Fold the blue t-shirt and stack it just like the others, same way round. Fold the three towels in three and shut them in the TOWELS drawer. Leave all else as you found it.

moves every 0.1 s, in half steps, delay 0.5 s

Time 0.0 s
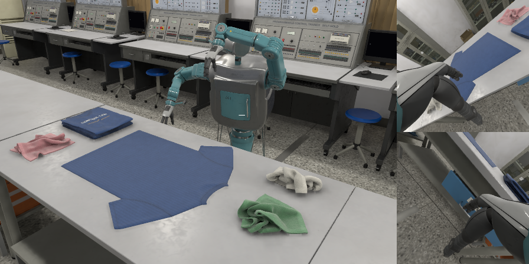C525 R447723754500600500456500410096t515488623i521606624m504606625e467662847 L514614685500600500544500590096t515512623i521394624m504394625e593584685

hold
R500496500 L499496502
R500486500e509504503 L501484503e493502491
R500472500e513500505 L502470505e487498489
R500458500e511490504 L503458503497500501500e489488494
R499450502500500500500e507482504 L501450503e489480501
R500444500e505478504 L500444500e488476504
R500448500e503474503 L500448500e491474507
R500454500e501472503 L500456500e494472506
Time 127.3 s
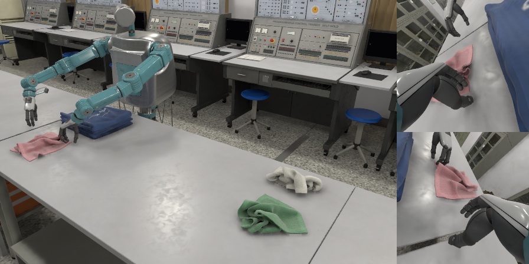C525 R268683683500600499516499401063t515507625i521586626m504586625e288627772 L331693643497600500600503491027t515474624i521432625m504432625e411625677

R555504456
R553506457
R545508463
R534510469 Lm501499501
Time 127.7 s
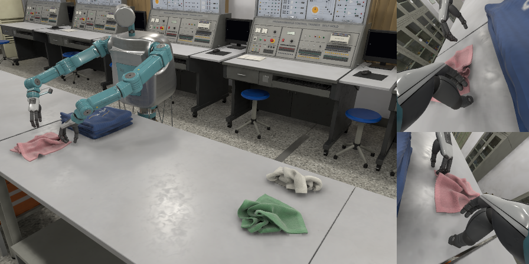C525 R279682674501600499517498401063t515507625i521586626m504586625e292627766 L331693643497600500600503491027t515474624i521432625m504432625e411625677

R522514480
R515518488
R509526493498500499500
R506530494
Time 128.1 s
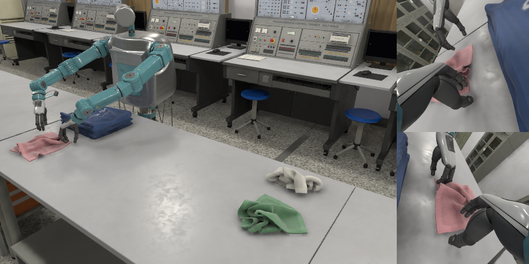C525 R290683665501600498517498401063t515507625i521586626m504586625e299627758 L331693643497600500600503491027t515474624i521432625m504432625e411625677

R503530497 Lm500499501
R501526498
R501518498
Lm499499501
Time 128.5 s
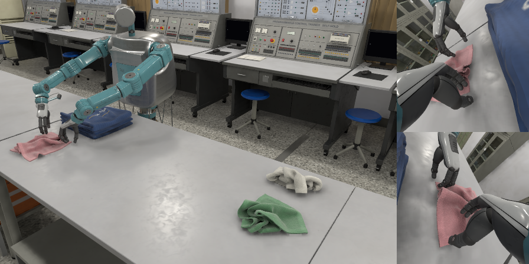C525 R293688662501600498517497401063t515507625i521586626m504586625e303627755 L331693643497600500600503491027t515474624i521432625m505432625e411625677

hold
hold
R498502499
R498506499
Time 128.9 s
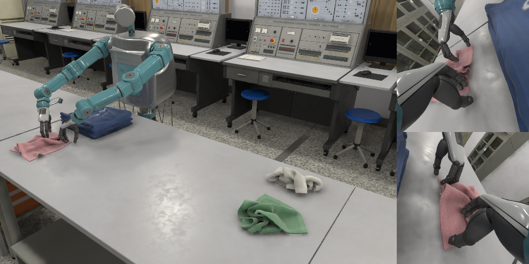C525 R294692662501600497517497402063t515507625i521586626m504586625e307629753 L331693643497600500600503491027t515474624i521432625m505432625e411625677

R501508498
R500510500
R500510500 Lm500499500
R500512500t500501500
hold
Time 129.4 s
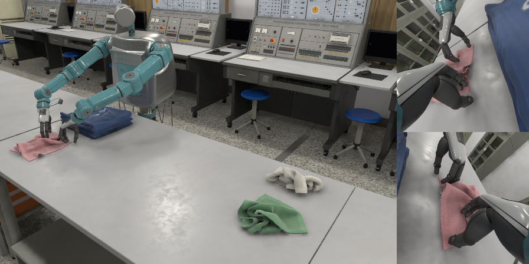C525 R294693662501600497517497401063t515507625i521586626m504586625e307629752 L331693643497600500600503490027t515474624i521432625m504432625e411625677

hold
Rt500504500i500497500m500497501
Rt500505500i500496500m500495500 Lm500500501
Ri500495500
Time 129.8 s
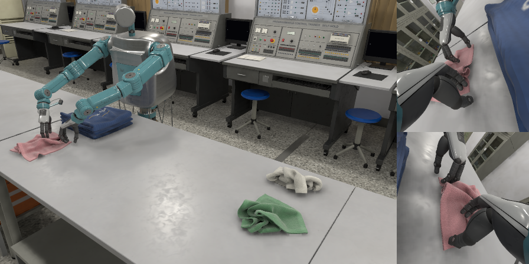C525 R294693662501600498517497401064t515506624i521586626m504586625e309628751 L331693643497600500600503491027t515474624i521432625m504432625e411625677

Rt501505500i500495500m500495500
Rt501505500i500495500m500495500
Rt501506500i500495500m500495500
Ri500495500m500495500 Li500501500
Rt500506500i500495500m500495500
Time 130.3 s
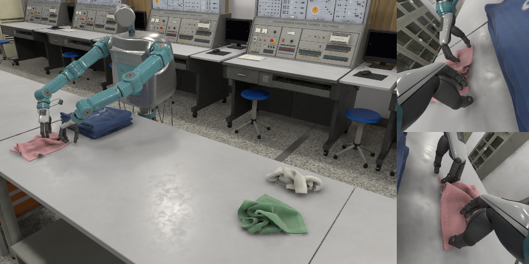C525 R294693662501600498517498401059t514507624i521582626m504582625e309628751 L331693643497600500600503491027t515474624i521432625m504432625e411625677

Rt500506500i500495500m500495500 Lm501500500
Rt500506500i500494500m500495500
Rt500506500i500494500m500495500
Ri500494500m500495500
Rt501506500i500494499m500496500 Li500500499
